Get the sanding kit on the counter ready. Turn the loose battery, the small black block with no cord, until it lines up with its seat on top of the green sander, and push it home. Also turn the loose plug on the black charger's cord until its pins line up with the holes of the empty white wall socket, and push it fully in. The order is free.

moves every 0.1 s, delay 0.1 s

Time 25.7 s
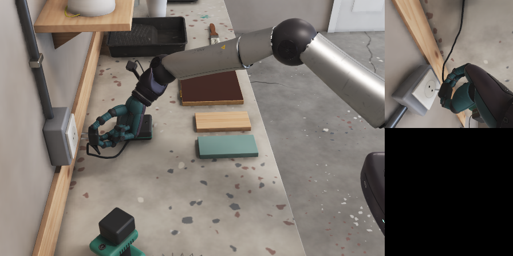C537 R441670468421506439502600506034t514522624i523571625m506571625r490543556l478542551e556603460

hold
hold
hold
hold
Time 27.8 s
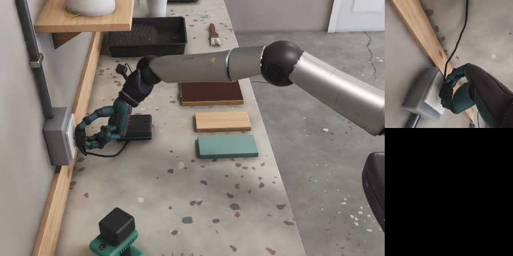C537 R432671469418505443506600500034t513522624i523570625m506571625r490543556l478542551e550614458

hold
R500498498
hold
hold
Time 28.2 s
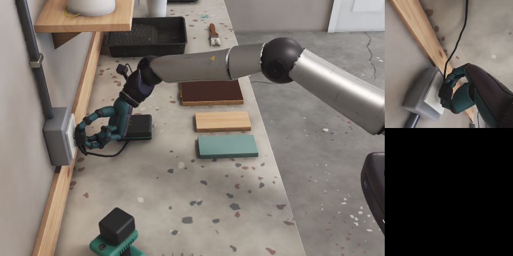C537 R433671469418505443506600500034t514522624i524570626m506571625r490543556l478542551e550612458

hold
Rt502518496i499491498m500491498
Rt499500500i500499500m500499500
R500498499t500498500i500502500m500502500
Rt500496500i500504500m500504500
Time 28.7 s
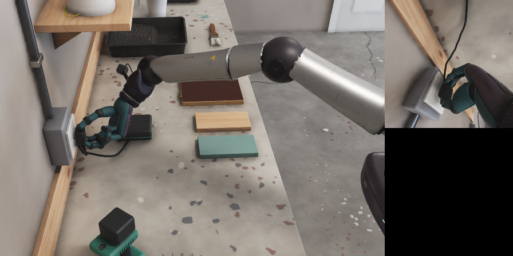C537 R433671469418505443506600501036t514520624i524571626m506571625r490543556l478542551e551612458

Rt501493500i500508500m500508500r500499502l500499501
Rt501494500i500508499m500509500r500497503l501497503
Rt501497500i500504500m501510501r500498506l500498505
Rm501509501r500499504
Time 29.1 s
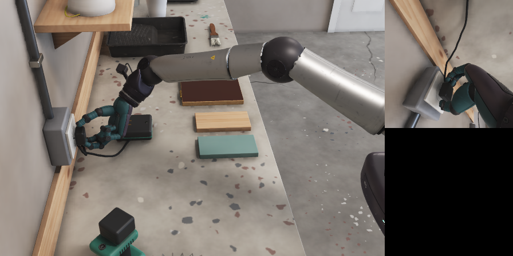C537 R433670469418505443506600501047t515514624i524578626m506575624r490541558l478540552e551612458

R505501500t500501500i500499500m501509501r500500503l500500502
R512501500r500500502l501500502
R517501500500503500500t500513500i500488500m500491501r500500504l501500504
R517498499500507501500i500488500m500489500r500500504
